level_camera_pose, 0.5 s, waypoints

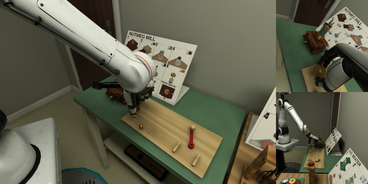R -24 444 459, 1 100 1, 4 -1 100, 43, tips 21 35 176, 34 99 178, 9 99 177, -14 59 81, -31 59 73. Base. Camera 513, -1 61 79, 100 2 0
R494611365501600501504499600043t500500500i500500500m500500500r500500500l500500500 B500500500

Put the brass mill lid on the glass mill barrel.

R486584378500600500454500589028t502528492i498485496m499486496r500502498l501500500
